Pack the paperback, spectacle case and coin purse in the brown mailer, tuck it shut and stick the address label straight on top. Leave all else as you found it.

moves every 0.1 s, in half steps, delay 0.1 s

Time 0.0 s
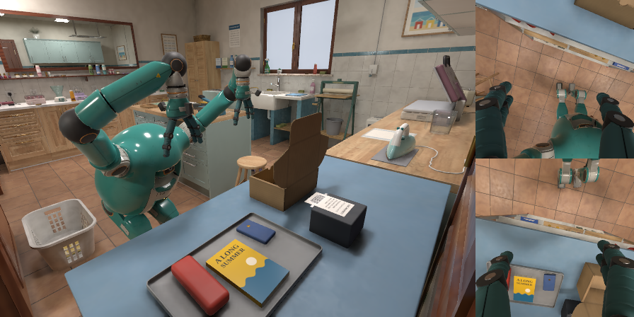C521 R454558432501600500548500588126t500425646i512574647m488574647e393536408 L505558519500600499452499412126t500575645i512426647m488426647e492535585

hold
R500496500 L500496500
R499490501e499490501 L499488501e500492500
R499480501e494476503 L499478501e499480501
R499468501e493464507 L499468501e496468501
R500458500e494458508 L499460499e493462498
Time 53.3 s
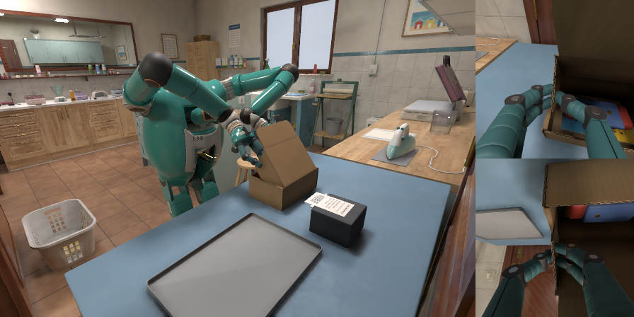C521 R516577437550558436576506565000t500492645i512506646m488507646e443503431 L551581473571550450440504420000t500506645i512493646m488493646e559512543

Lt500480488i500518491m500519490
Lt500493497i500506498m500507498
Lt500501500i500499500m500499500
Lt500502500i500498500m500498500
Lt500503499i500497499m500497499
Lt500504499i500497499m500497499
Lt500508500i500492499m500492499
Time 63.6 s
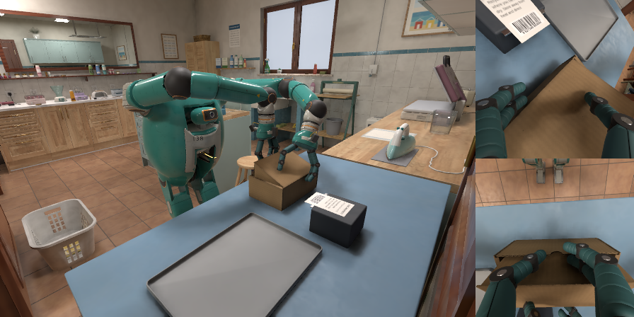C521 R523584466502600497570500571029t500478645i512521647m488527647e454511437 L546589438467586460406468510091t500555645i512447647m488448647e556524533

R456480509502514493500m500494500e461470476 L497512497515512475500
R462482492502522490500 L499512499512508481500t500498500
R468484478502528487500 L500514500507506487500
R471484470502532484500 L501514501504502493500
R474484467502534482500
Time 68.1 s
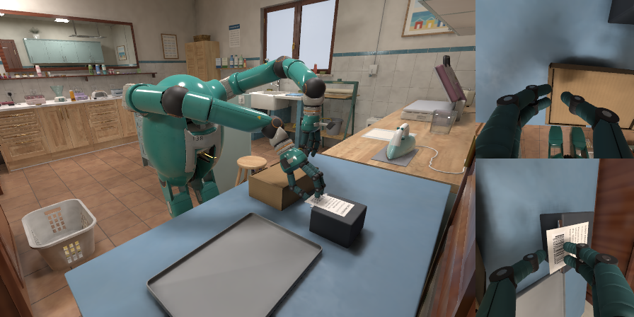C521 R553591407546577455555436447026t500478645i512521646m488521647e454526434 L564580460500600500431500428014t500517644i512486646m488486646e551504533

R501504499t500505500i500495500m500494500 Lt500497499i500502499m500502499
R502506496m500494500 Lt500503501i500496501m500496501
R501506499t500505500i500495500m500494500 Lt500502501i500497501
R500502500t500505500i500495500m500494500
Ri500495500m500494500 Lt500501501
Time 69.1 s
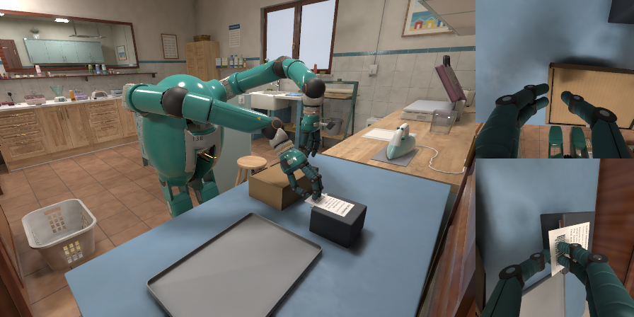C521 R553591407547576455555435447007t500487646i512512647m488511647e454526434 L564580460500600500431500428018t500518645i512483647m488484646e551504532

R503498497493500493500i500496498
R501498499492500491500
R501498499493500493500
R501498499496500496500
R501500499
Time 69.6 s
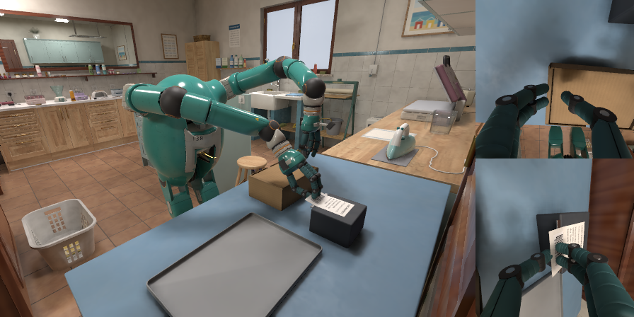C521 R553590407551571451551429451003t500489645i512509646m488509646e452526433 L564580460500600500431500428018t500518645i512483647m488484646e551504532

hold
hold
R500496500497500497500
R500490500494500494500
R500486500493500493500i500499500m500497499
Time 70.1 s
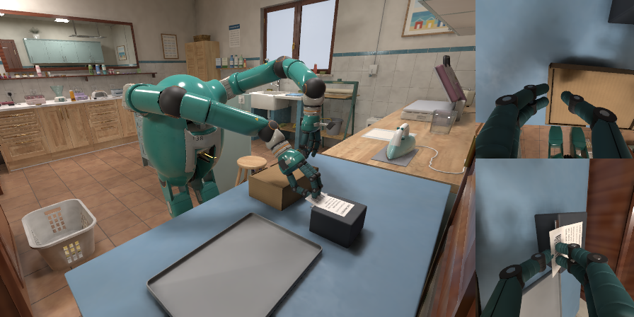C521 R553589407552568449549427453001t500490645i512509646m488508646e452525432 L564580460500600500431500428018t500518645i512483647m488484646e551504532

R499484501492500491500m500498499
R497476503489500488500t500501499i500499500
R497468503486500485500t500502499e487484493
R497458503486500485500e487478493
R497450503489500488500e487476493
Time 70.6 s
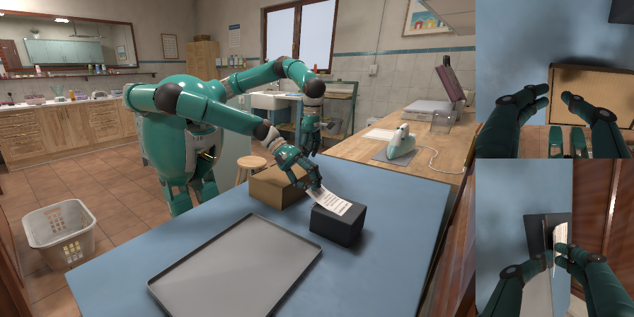C521 R553581407560556443540417461000t500491644i512508646m488507646e449522430 L564580460500600500431500428018t500518645i512483647m488484646e551504533

R496436507492500491500e486466494
R493420513494500494500e483452497
R483426538497502497500
R474448563499502499500
R468472583499502499500
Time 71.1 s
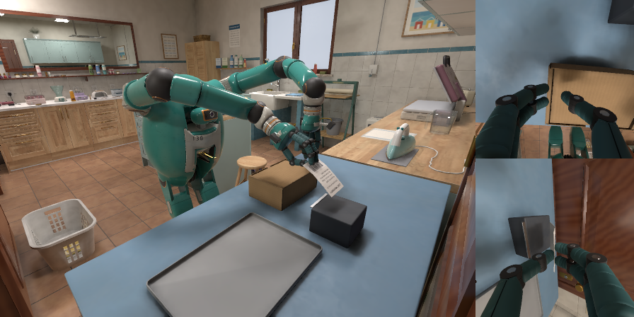C521 R549564415562550440536414465000t500491644i512508646m488507646e445511429 L564580460500600500431500428018t500518645i512483647m488484646e551504532

R465488591500504500500e507474513
R465498594e515478519
R466498595e521482522
R465500594500504500500e525488523
R467500590e528490526
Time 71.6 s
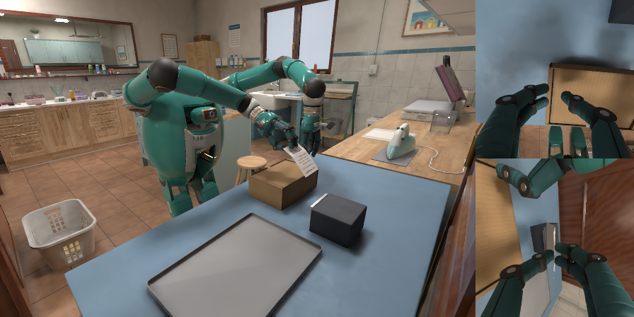C521 R539562441561550438535413464000t500491644i512508646m488507646e449506434 L564580460500600500431500428018t500518645i512483647m488484646e551504532

R473498570e523490522
R480500549500502503500
R491500525
hold
hold
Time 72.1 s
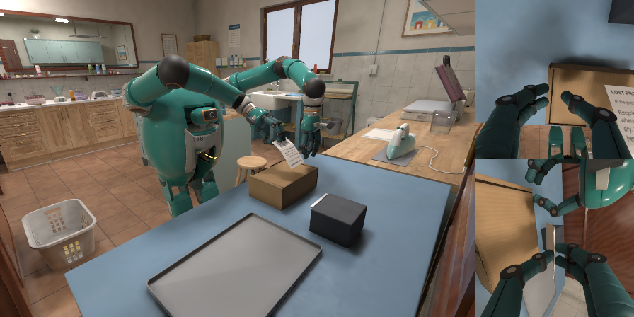C521 R534561452560550437535413464000t500491644i512508646m488507646e453504438 L564580460500600500431500428018t500518645i512483647m488484646e552504533

hold
R503516503499498501500 L500502497500502500500
R504530507 L497504494
R505536509497498503500 L497506491500502500500
R505532509496498504500 L496504490500504500500
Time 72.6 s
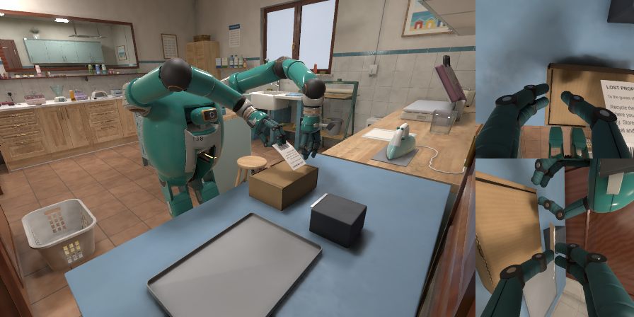C521 R535566453560550437536413465000t500491644i512508646m488507646e455508439 L563581459500600500430500429018t500518645i512483647m488484646e551505532

R504530507497496503500 L493504490
R503530506e510514507 L490502487
R500528506 L485500484
R497524506 L477500478
R493526507 L468504469
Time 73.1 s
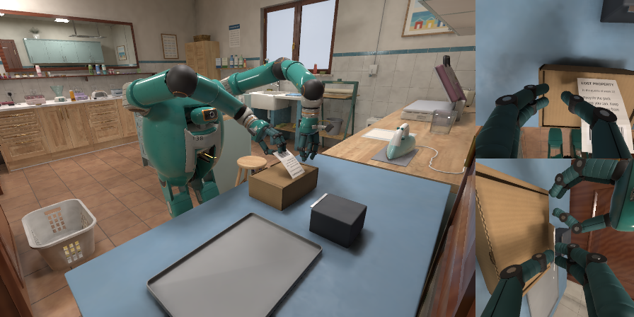C521 R536574455560550438538414467000t500491644i512508646m488507646e458512440 L560581455500600500429500430018t500518645i512483647m488484646e549506528

R491526508499500501500 L463504461
R490528510 L460506461
R488528511 L461510462
R490528510 L467516468
R491528508e508514506 L472522474
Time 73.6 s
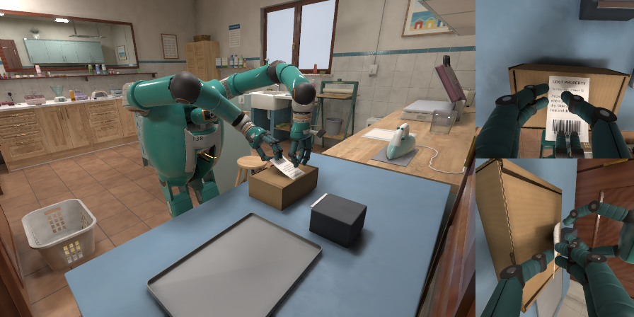C521 R533582458560550437538413468000t500491644i512508646m488507646e459517441 L550584445500600500429500430018t500518645i512483647m488484646e542510518

R494522506 L482524481
R498514504 L489524488
R499508501 L496520496
L499518499
hold
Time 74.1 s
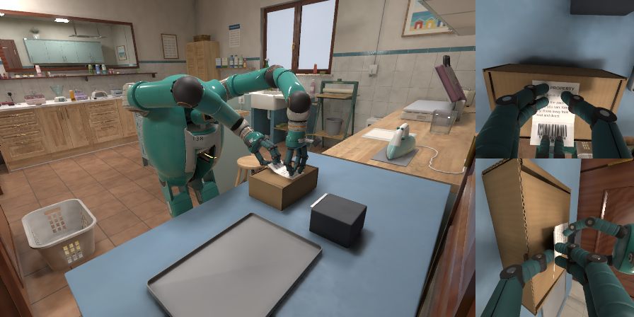C521 R532585459560550437538413468000t500491644i512508646m488507646e460519442 L547589442500600499429500430018t500518645i512483647m488483646e540513515

hold
hold
hold
Lm500499501
hold
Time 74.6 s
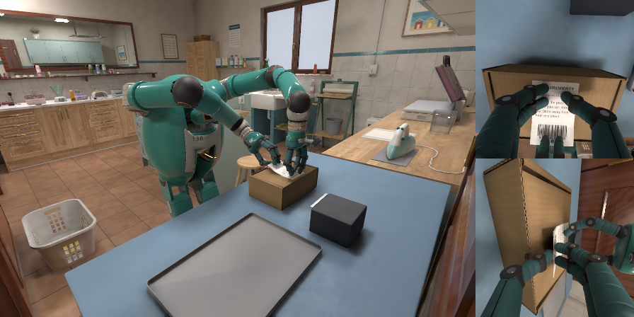C521 R532585459560550437538414468000t500491644i512508646m488507646e460519442 L547589442500600499429499430018t500518645i512483646m488483646e540513515

R501498499
R501496499
hold
Lt500501501
hold
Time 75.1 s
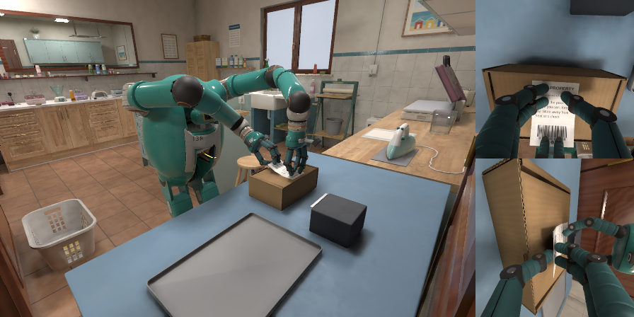C521 R532585459560550437538414468000t500491644i512508646m488507646e460519442 L547589442500600499429500430018t500518645i512483647m488483646e540513515

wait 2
Rt500499500
Rt500498500i500502500m500502500
Rt500497500i500503500m500503500
Rt500496500i500504500m500505500
Lm500498501
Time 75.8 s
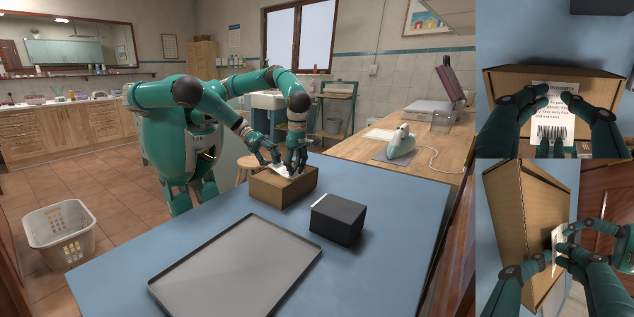C521 R532585458560550437538413468005t500488644i512510646m488509645e460519442 L547589442500600499429499430018t500518645i512483647m488483646e540513515

Ri500502500m500502500
Rt500499500
Lt500502501
hold
R501500499503500503500
R501500499510500507500
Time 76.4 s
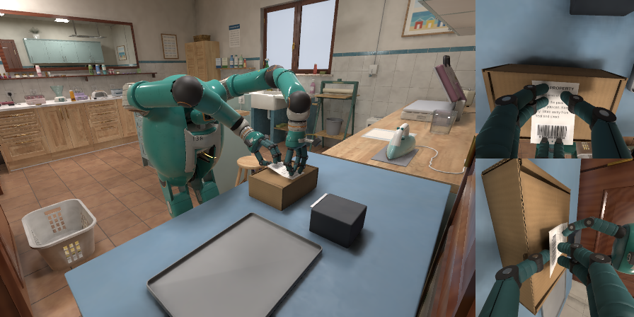C521 R532585458559551438539414467009t500486645i512512646m488511645e460519441 L547589442500600499429499430018t500518645i512483647m488483647e540513515

R503498497517500515500
R503498497522500523500
R503498497526500525500
R503498497526500525500t500501499e483484488
R504498496526500525500 Lt500503501
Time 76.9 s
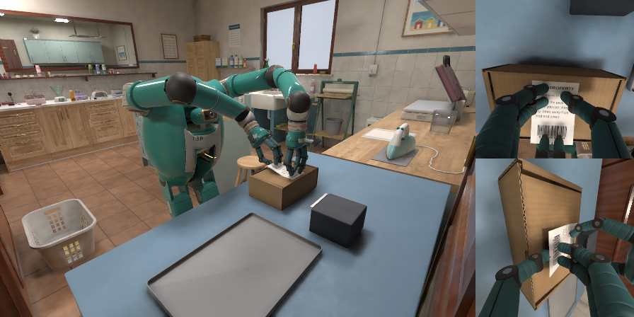C521 R532585458547573450554432451009t500486644i512512646m488511645e456516438 L547589442500600499429499430018t500518645i512483647m488483647e540513515

R504498496528500526500t500501500i500501500m500502500
R503502494528500526500t500499501m500503501
R504502496526500525500t500498501i500502501
R504502496521500522500t500498501
R503500497515500516500
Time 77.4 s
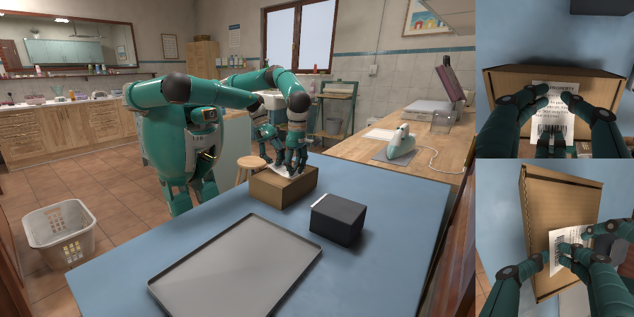C521 R533585458527591470567460438011t500486645i512514646m488514646e455517436 L547589442500600499429499430018t500518645i512483647m488483647e540513515

R500500500511500509500
R496500504m500501500 Lm500497501
R496502504501500501500
hold
R500500500 Lt500503501
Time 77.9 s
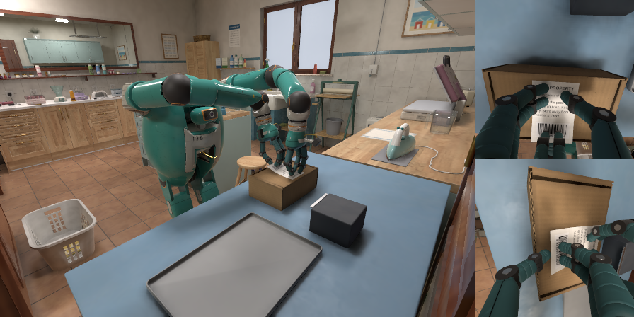C521 R532586459523594475569466436013t500485645i512514647m488514646e455517436 L547589442500600499429499430018t500518645i512483647m488483647e540513515

hold
hold
R490498507t500491500i500509500m500509500e497490500
R478496515t500483500i500517500m500517500e493484496
R467492512t500477500i500523500m500522500 L497512506
R458486499t500483500i500517500 L491512511t500504501
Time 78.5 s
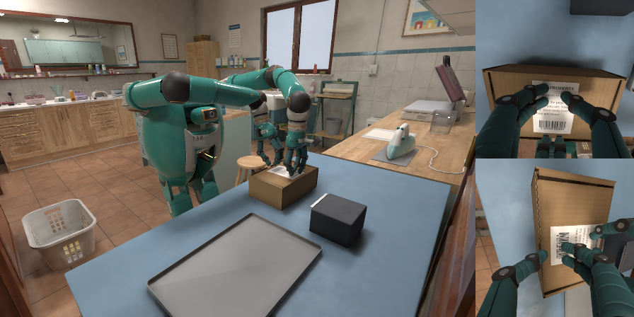C521 R528585461523594475569466436034t500474645i512524647m488525647e453515435 L547589442500600499429499430018t500518645i512483647m488483646e540513516

R441474479499500499500 L484512518500502497500
R425468461497500497500 L478512523t500503501
R418470446494500494500 L475514526499500499500
R420476433489500491500e406474457 L477514525499500499500
R424480429486500488500 L477514525500500497500t500501500
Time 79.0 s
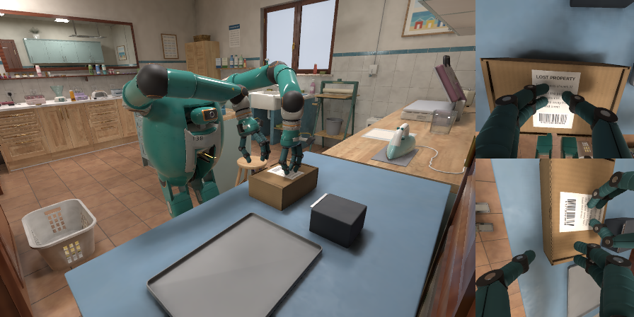C521 R510578451528592471567460438060t500461645i512537647m488537646e433508423 L542589446502600497429499430020t500520646i512483647m488482647e543508520

R427478432486502488500 L478512526
R441484446489502491500 L478512526499500499500t500500501e504480513
R460488461492500494500 L478512526499500499500t500500501m500499501
R481496480 L477512528i500501500m500499501
R494500494500500500500 L478514526500500497500t500496498i500503499m500503499
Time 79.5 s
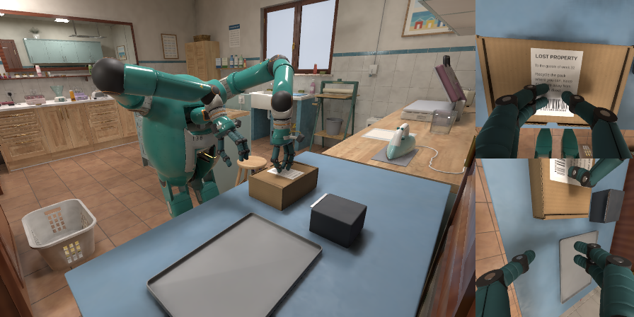C521 R494573436536585462563448442060t500461645i512537647m488537646e413506418 L537589452504600495429499430019t500519646i512483647m488483646e544502524

L480514525t500495498i500504499m500504499
L480512525499500499500t500497499i500502499m500502500
L485510517500500500500t500500501
Lt500502501i500499500m500497501
hold
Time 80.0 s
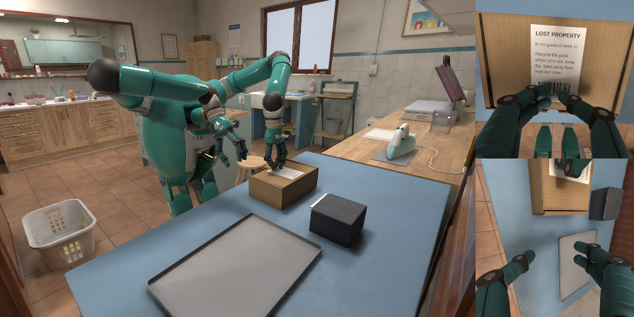C521 R494573436536585462563448442060t500461645i512537647m488537646e413506418 L532590456506600493429500430010t500514644i512486646m488488645e545499526

Lt500503501i500498500
Li500498501m500497502
hold
R500502500
R500504500 Lm500496502
Lt500503501
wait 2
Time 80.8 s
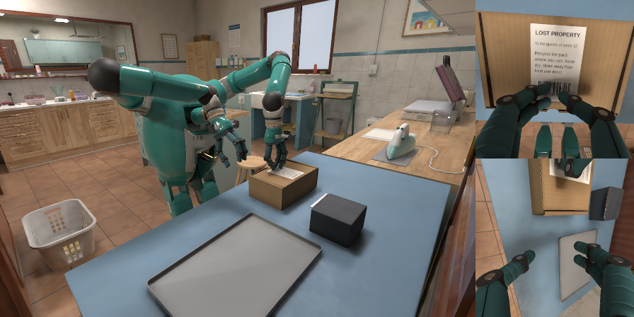C521 R494573436536585462563448442060t500461645i512537647m488537646e413506418 L532590456506600494429500430011t500514644i512485646m488487645e545499526

R492494491 L500486506t500505502i500497501m500494502
R483486483 L503464511t500513502i500489501m500486502
R477478475 L511442520t500520501i500481500m500480501
R472476474 L520438536t500520500i500480500m500480500
R470474471 L534442556
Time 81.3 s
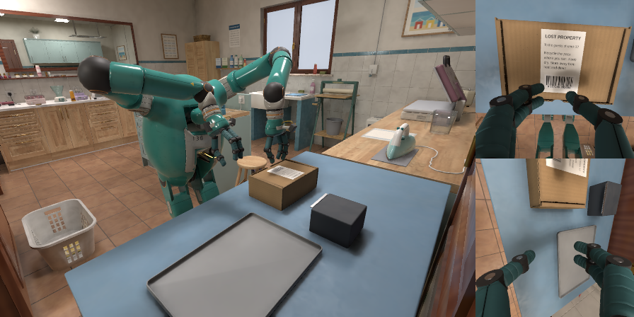C521 R490569432536585462563448442060t500461645i512537647m488537646e405505417 L535579461506600494429500430047t500533646i512469647m488469647e547493533

R468472469 L545446570
R468472469e448484506 L549448578e523468588
R468474469e450484506 L546450578e516472587
R475478474 L535462563
R482486481 L526476545
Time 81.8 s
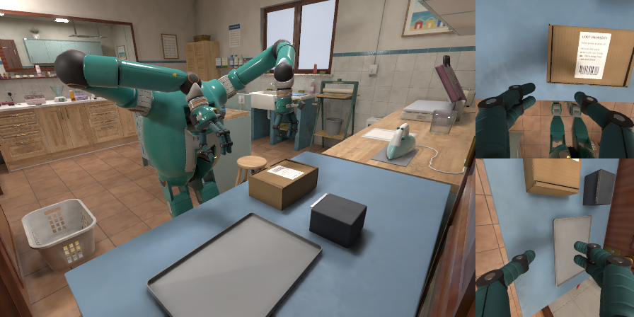C521 R481562424536585462563448442060t500461645i512537647m488537646e392501418 L546565480506600493429500430061t500539646i512462647m488462647e553486556

L515486522
R499500496 L506496506
hold
hold
hold
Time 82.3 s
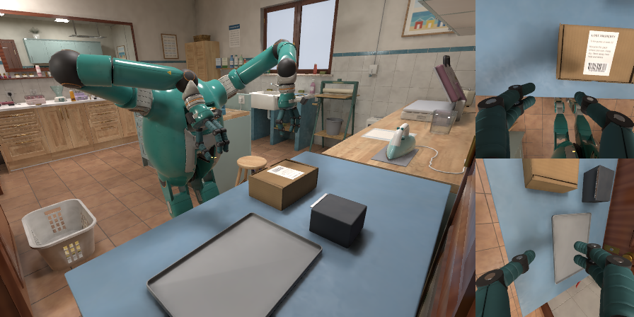C521 R480561422536585462563448442060t500461645i512537647m488537646e390501419 L548563483506600494429500430061t500539646i512462647m488462647e553485559

hold
hold
hold
hold
hold
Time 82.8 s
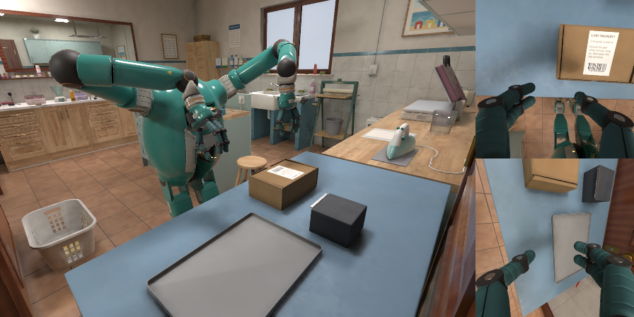C521 R480561422536585462563448442060t500461645i512537647m488537646e390501419 L548563483506600494429500430061t500539646i512462647m488462647e553485559

hold
hold
hold
hold
hold
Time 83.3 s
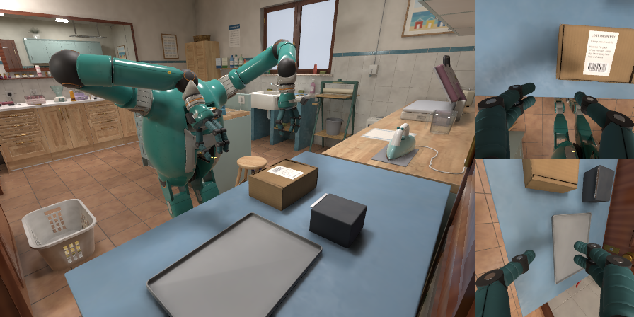C521 R480561422536585462563448442060t500461645i512537647m488537646e390501419 L548563483506600494429500430061t500539646i512462647m488462647e553485559

done
